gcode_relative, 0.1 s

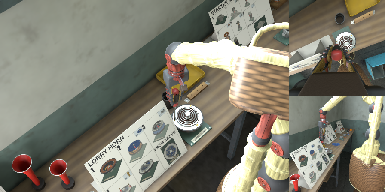R 522 161 253, -1 2 -100, 2 -100 -2, 30. Base. Camera -312 505 1552, 56 -14 -82, -34 -94 -7

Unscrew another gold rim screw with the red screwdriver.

G91 G1 X0.0 Y0.0 Z0.0 A0.0 B0.0 C0.0 S0.4
